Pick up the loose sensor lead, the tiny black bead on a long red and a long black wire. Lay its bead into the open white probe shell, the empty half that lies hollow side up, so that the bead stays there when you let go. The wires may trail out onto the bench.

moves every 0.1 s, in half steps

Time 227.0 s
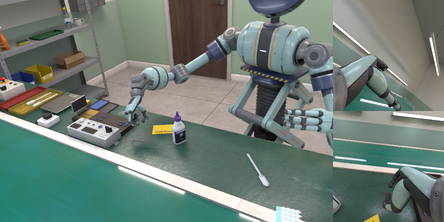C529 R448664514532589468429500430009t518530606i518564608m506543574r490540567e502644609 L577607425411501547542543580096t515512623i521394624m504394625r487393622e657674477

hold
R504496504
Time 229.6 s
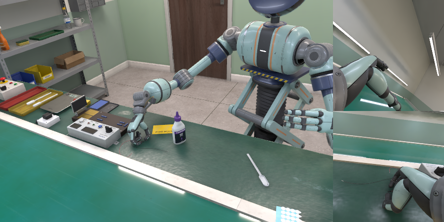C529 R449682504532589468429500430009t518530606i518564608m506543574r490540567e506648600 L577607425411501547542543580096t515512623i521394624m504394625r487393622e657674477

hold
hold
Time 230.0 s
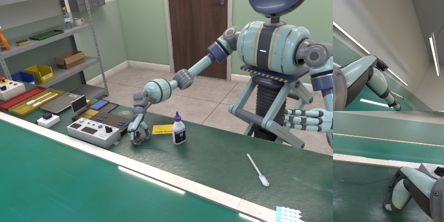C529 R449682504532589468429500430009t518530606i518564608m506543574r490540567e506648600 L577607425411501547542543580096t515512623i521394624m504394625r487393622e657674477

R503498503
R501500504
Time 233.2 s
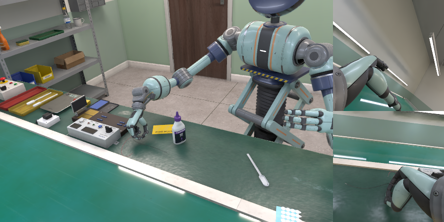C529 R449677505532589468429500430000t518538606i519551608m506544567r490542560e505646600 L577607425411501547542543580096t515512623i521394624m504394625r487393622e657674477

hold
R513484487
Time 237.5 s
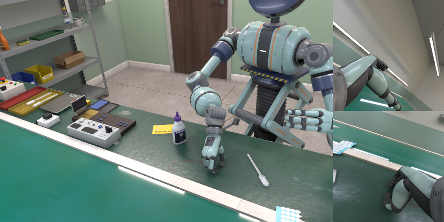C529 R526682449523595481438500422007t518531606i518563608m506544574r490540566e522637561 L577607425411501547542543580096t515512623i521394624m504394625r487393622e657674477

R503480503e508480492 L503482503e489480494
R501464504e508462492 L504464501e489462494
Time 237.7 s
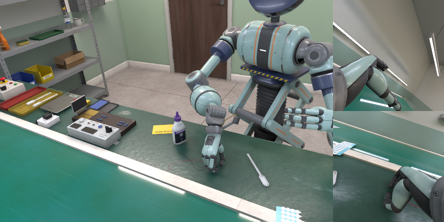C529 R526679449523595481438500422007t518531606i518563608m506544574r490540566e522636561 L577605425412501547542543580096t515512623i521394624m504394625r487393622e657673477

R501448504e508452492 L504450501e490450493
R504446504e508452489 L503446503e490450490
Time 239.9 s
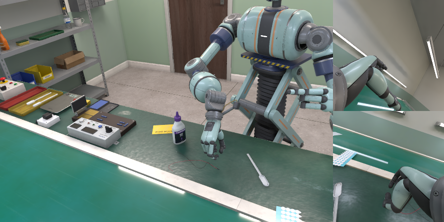C529 R526665449523596482438500421007t518531606i518563608m506544574r490540566e522620561 L577590425411501547542543580071t515512623i516396624m506455582r490459579e657657477

Lm501502493
Lm500500495r500500495
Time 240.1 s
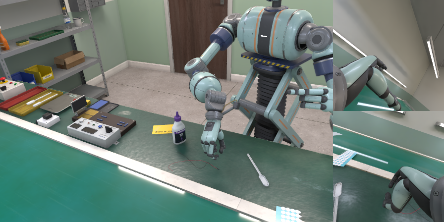C529 R526665449523596482438500421007t518531606i518563608m506544574r490540566e522620561 L577590425411501547542543580071t515512623i515395624m506457577r490460570e657657477

R501490510t500497500i500503500 L496504504500500497500t500497501i500503501
R500474523499500501500t499493500i499506500 L482518507497502492500t500494502i500506502
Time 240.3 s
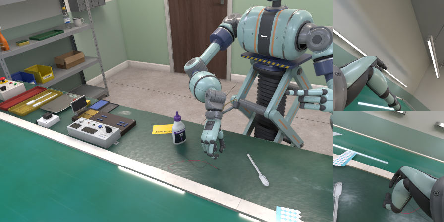C529 R526664450523596482438500421008t518531606i518564608m506544575r490540566e521620562 L576590425412502547543543580071t515512623i515395624m506456575r490460567e657657477

R497452540496500501500t499490500i499509500 L463534514497502483500t500491501i500509501
R492434557496500501500t499490502i499511500 L446552523496504476500t500489501i500511501
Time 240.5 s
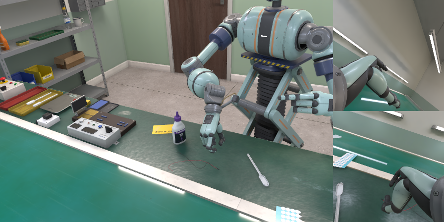C529 R526660453522595480438498421016t517525606i517569608m506544575r490540566e518619565 L572594426412507547546541579063t515506625i516401626m506456574r490460566e658656477

R490422566494500500500t498492501i499508500 L436564527494504469500t500490499i500511497
R490418569494500500500e453478552 L434570527493504467500t500491495i500510492
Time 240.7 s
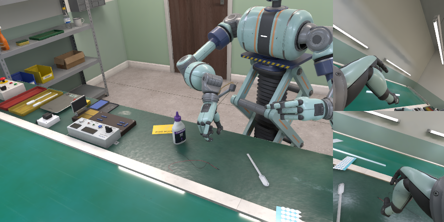C529 R524652460522595478438496422025t516519608i516576608m506544575r490540566e513618571 L565602429414518549552537577051t515499625i516409625m506456574r490460566e658656476

R489422574496500501500t499498499 L436572527493504467500t500490489i500510487
R485428581494500500500 L441572528493504465500t500490485i500509485
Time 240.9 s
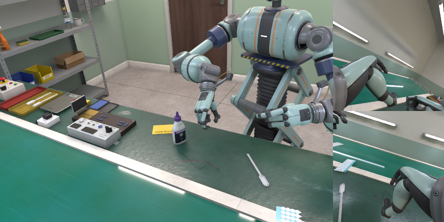C529 R523643467521595476438494422028t515517607i516577608m506544575r490540566e507616578 L558610431418529549557533575041t516492620i516417618m506456574r490460566e658655475

R480440588493500499500 L443572531490504465500t501491487i501509490
R476452595492500500500t501500500 L448572533490504465500t501491492i501509495
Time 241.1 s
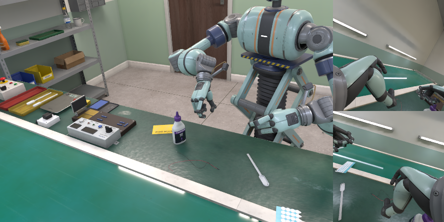C529 R520635479521594472438491422028t515517607i516577608m506544575r490540566e503615586 L550621435425544549564526573029t516485609i516424608m506456574r490460566e658653473

R475462599490500501500 L453572533489504466500t501490496i501510499
R473466600490500501500e472496602 L458568531487502465500t501490499
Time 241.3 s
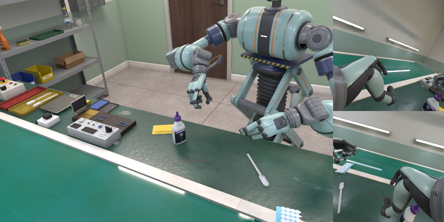C529 R517631489520593468438487423028t516517607i516577608m506544575r490540566e499615596 L545629438432555548567521571020t517479607i517430608m506456574r490460566e656652471

R472468599490500501500e478492605 L462568533487502465500t501490499i501505500
R469472599489500500500e486494610 L466564531486502466500t500498500i500501499
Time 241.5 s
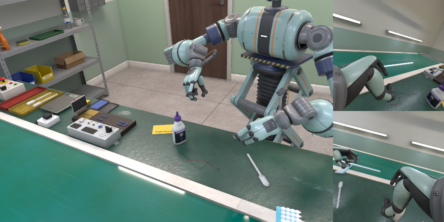C529 R514628499519591464438483424028t516517607i516577608m506544575r490540566e497614608 L541637442441566546570515569013t517473606i517433608m506456574r490460566e654651470

R465480600487500501500 L470564530484502467500t499498498i501507497m500500498r500500498
R462486600487500501500 L475560528482500468500t499504500i500503500m500500501r500501500
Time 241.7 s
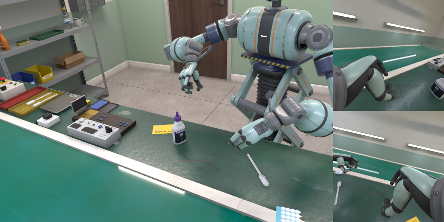C529 R510626510519590460438479425028t516517607i516577608m506544575r490540566e496613622 L538644444450575542572510568012t517473606i518436606m506457573r490460565e651650469

R465490595489500503500 L479556527482500468500t501500500m500500501r500500501
R470492581490500501500 L482552527480500469500t501499500i500500501m500500501r500500501
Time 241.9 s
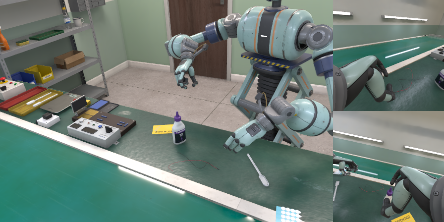C529 R506625520517588456438475426028t516517607i516577608m506544575r490540566e497612635 L536651447459584536573506568013t517474606i518436607m506457574r490460566e648650468

R477494565492500500500 L484550524480500469500t501491497i501508497m500500498r500499498
R485496547494500500500 L487546521479500470500t500499500i500499500m500499500r500500499
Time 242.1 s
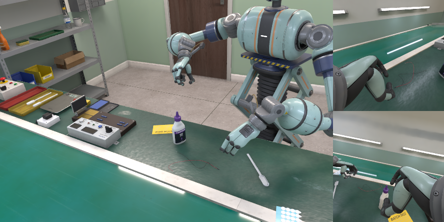C529 R503624526517587453438473426028t516517607i516577608m506544575r490540566e500610645 L535656449469590530574503568006t518470605i518440606m506457573r490459565e644649468

R490496530 L490540518480498475500t500499501i500498501m500500501
R497498514 L494530514483498480500m500500501r500500501
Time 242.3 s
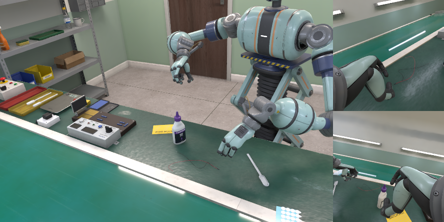C529 R502624528517586453438472427028t516517607i516577608m506544575r490540566e501609650 L534661451477595523573501568009t518471606i518436607m506456574r490460565e641649468

L499518510489498486500r500500501
L500508506494500492500
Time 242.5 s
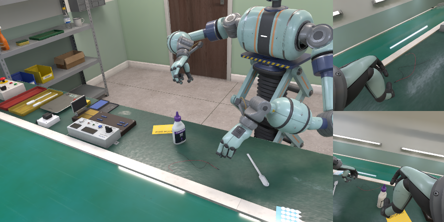C529 R502624528517586453438472427028t516517607i516577608m506544575r490540566e501609651 L534663451481596519573500569009t518470606i518436608m506457574r490460566e639649468

L500502503
R501498501
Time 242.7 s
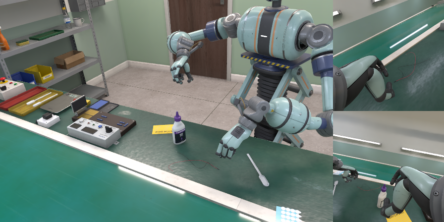C529 R502624528517586453438472427028t516517607i516577608m506544575r490540566e501609651 L533663451482597519573500568009t518470606i518436608m506457574r490460566e638649468

L503498503
L503498503
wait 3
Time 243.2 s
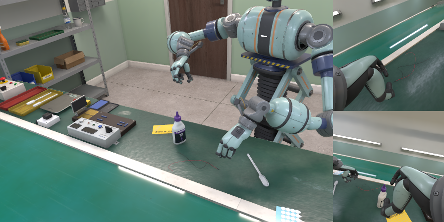C529 R502624528517586453438472427028t516517607i516577608m506544575r490540566e501609651 L533663451482597519573500568009t518470606i518436608m506457574r490460566e639649468

hold
L503496503
hold
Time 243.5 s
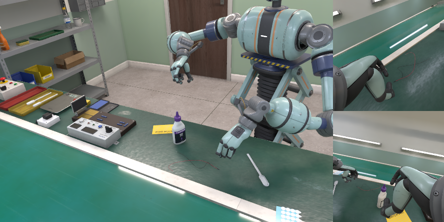C529 R502624528517586453438472427028t516517607i516577608m506544575r490540566e501609650 L533663451482597519573500568009t518470606i518436608m506457574r490460566e639649468

hold
hold
L499510501
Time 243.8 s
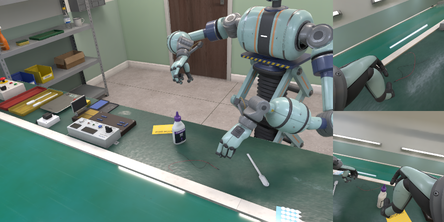C529 R502624528517586453438472427028t516517607i516577608m506544575r490540566e501609650 L533663451482597519573500568009t518470606i518436608m506457574r490460566e639649468

L493524501
L487540504
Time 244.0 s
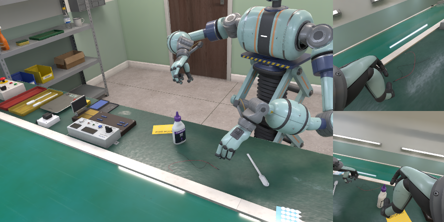C529 R502624528517586453438472427028t516517607i516577608m506544575r490540566e501609650 L533665451482597519573500568009t518470606i518436608m506457574r490460566e638649469

L482548504
L484544504
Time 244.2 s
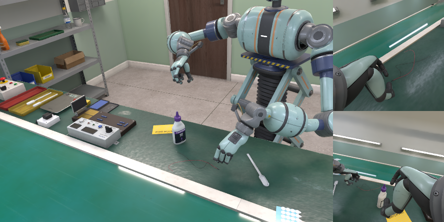C529 R502624528517586453438472427028t516517607i516577608m506544575r490540566e501609650 L531669451482597519573500568009t518470606i518436608m506457574r490460566e637651470

L490534504
L496520501
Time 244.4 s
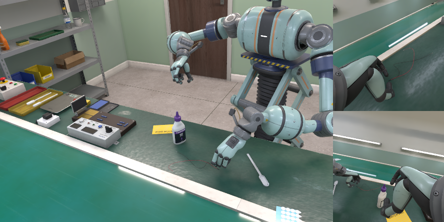C529 R502624528517586453438472427028t516517607i516577608m506544575r490540566e501609650 L529675452482597519573500568009t518470606i518436608m506457574r490460566e637652472

L499510501
L499504501
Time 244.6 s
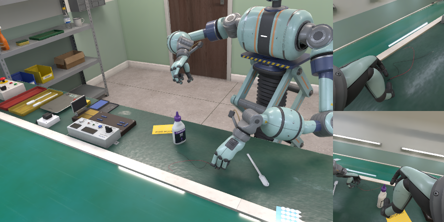C529 R502624528517586453438472427028t516517607i516577608m506544575r490540566e501609650 L528676452482597519573500568009t518470606i518436608m506457574r490460566e637652472

hold
hold
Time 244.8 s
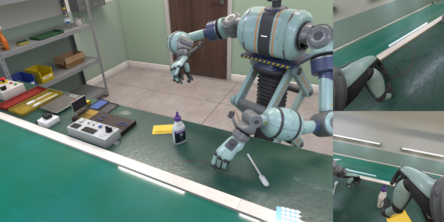C529 R502624528517586453438472427028t516517607i516577608m506544575r490540566e501609650 L528677452482597519573500568009t518470606i518436608m506457574r490460566e636652472

hold
L500506497
L497514494
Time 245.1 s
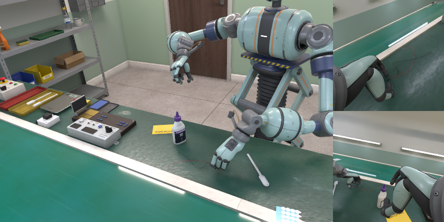C529 R502624528517586453438472427028t516517607i516577608m506544575r490540566e501609650 L528677452482597519573500568009t518470606i518436608m506457574r490460566e636652472

L494518492
L494516492
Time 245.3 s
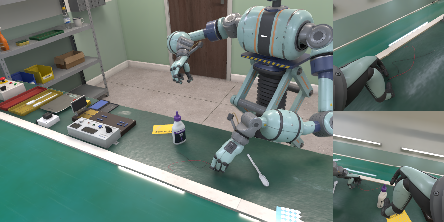C529 R502624528517586453438472427028t516517607i516577608m506544575r490540566e501609650 L527679450482597519573500568009t518470606i518436608m506457574r490460566e636653473

L496514493
L499512496
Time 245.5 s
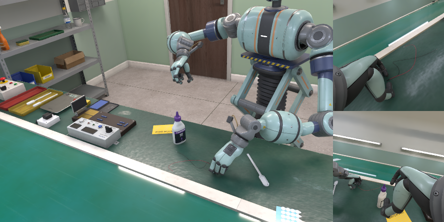C529 R502624528517586453438472427028t516517607i516577608m506544575r490540566e501609650 L526681449482596519573500568009t518470606i518436608m506457574r490460566e635653473

L500508497
L501512499
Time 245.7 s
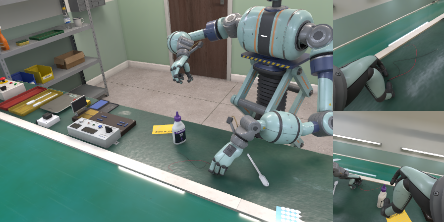C529 R502624529517586453438472427028t516517607i516577608m506544575r490540566e501609650 L526681449482596519573501568009t518470606i518436607m506457574r490460566e635653473

Li499499501
Lt499501501
Li499498501
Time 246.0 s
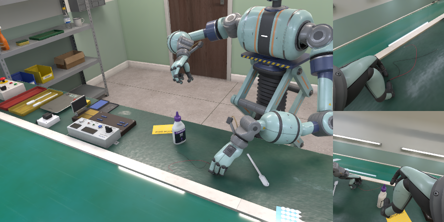C529 R502624529517586453438472427028t516517607i516577608m506544575r490540566e501609650 L526681449481596519573501568008t518470606i518437607m506457574r490460566e635653473

hold
L503510500i499497501
L503506500t499501502
L503502500t499499501i499500501
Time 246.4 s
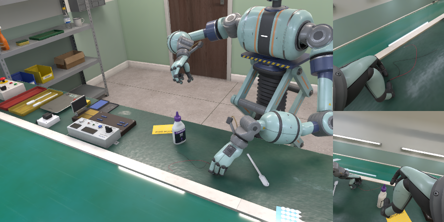C529 R502624529517586453438472427028t516517607i516577608m506544575r490540566e501609650 L526681449482596519573501568009t518471606i518436607m506457574r490460566e635653473

L503500500t499496501i500504501
Lt500495500
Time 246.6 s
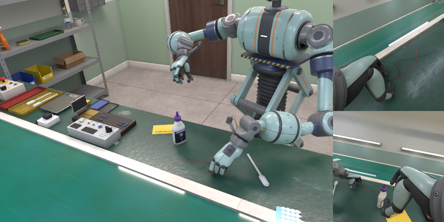C529 R502624528517586453438472427028t516517607i516577608m506544575r490540566e501609650 L526681449482596519573500568008t517470607i518436608m506457574r490460566e635652473

L504502501i501505500
Li501505500
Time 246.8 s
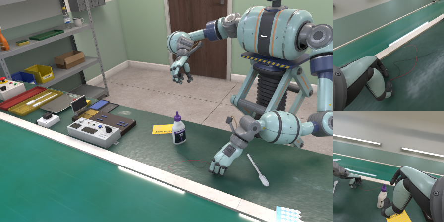C529 R502624528517586453438472427028t516517607i516577608m506544575r490540566e501609650 L526681449482596519573500568003t518467606i518439608m506457574r490460566e635652473

Li501505500
Lt499498500i500505500
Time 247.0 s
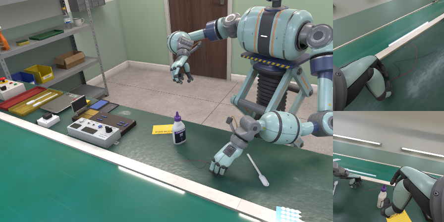C529 R502624528517586453438472427028t516517607i516577608m506544575r490540566e501609650 L526681449482596519573500568001t518466606i519442608m506457574r490460566e635652473

Li500505500
Lt500497500i501505500
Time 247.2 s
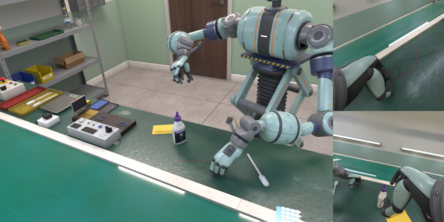C529 R502624528517586453438472427028t516517607i516577608m506544575r490540566e501609650 L526681449482596519573500568000t517465606i519445608m506457574r490460566e635652473

Lt500497500
Lt500497500
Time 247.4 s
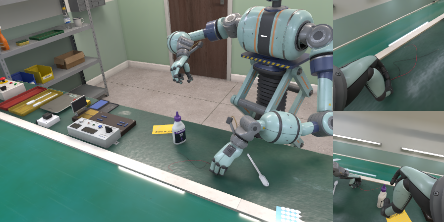C529 R502624528517586453438472427028t516517607i516577608m506544575r490540566e501609650 L526681449482596519573500568000t518463606i520448608m506457574r490460566e635652473

Lt500497500i500501500
Lt500496500
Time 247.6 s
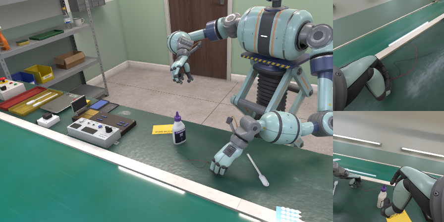C529 R502624528517586453438472427028t516517607i516577608m506544575r490540566e501609650 L526681449482596519573500568000t518462606i520448608m506457574r490460566e635652473

hold
Lt500499499i500502499
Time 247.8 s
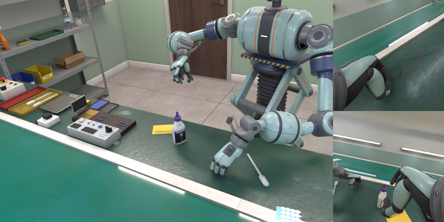C529 R502624528517586453438472427028t516517607i516577608m506544575r490540566e501609650 L526681449482596519573500568000t517461606i520448608m506457574r490460566e635652473

Lt501498498i501505497m500500497r500500497
hold
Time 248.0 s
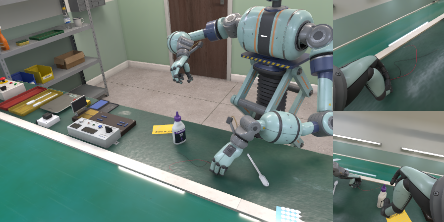C529 R502624528517586453438472427028t516517607i516577608m506544575r490540566e501609650 L526681449482596519573500568000t518461606i520448608m506457573r490460566e635652473

Lt500497498m500500497r500500497
Li500504498m500500497r500500497
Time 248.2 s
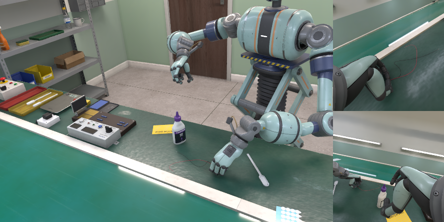C529 R502624528517586453438472427028t516517607i516577608m506544575r490540566e501609650 L526681449482597519573500568000t518462606i520449608m506457571r490460563e635652473

hold
Lm500500497r500500497
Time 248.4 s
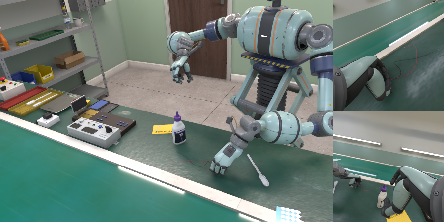C529 R502624528517586453438472427028t516517607i516577608m506544575r490540566e501609650 L526681449482596519573500568000t518462606i520449608m506457569r490460561e635652473

hold
L503494503m500500497r500499497
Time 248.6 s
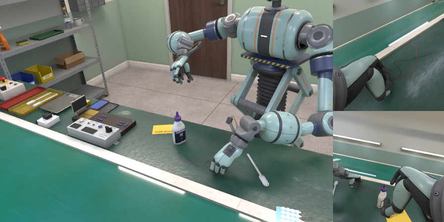C529 R502624528517586453438472427028t516517607i516577608m506544575r490540566e501609650 L526681449482596519573500568000t517462606i520449608m506457568r490460560e635652473

L503486503
L503478500i500503498m500499498
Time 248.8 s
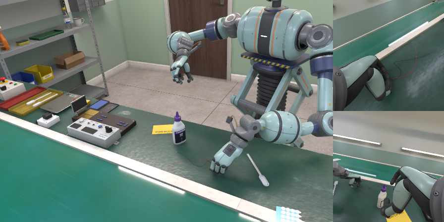C529 R502624528517586453438472427028t516517607i516577608m506544575r490540566e501609650 L526680449482597519573500568000t517462606i520449608m506456566r490459558e635652473

L503478500t500498499r500499500
L501478501m500500501r500500501
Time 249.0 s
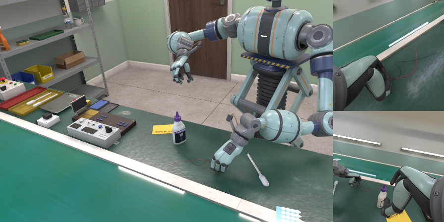C529 R502624528517586453438472427028t516517607i516577608m506544575r490540566e501609650 L526678449482597519573500568000t517462606i519449608m506456565r490458558e634652472

L501480501m500500502r500500502
L501486501i501502499
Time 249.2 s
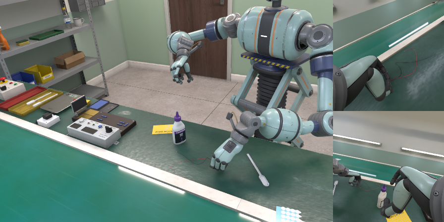C529 R502624528517586453438472427028t516517607i516577608m506544575r490540566e501609650 L526676449482597519573500568000t517462606i519449608m506456566r490458559e634651472

hold
hold
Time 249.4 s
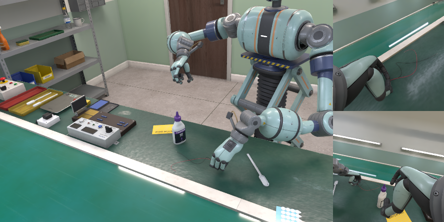C529 R502624528517586453438472427028t516517607i516577608m506544575r490540566e501609650 L526675449482597519573500568000t517462606i520449608m506456567r490458560e634651471

hold
L516484493500506500500m500500501r500500501
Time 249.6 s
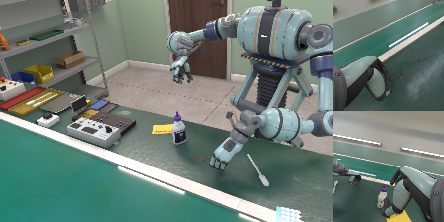C529 R502624528517586453438472427028t516517607i516577608m506544575r490540566e501609650 L526675449482597519573500568000t517462606i520449608m506456567r490458560e634651471

L531470483500514500500
L549458470500522500500
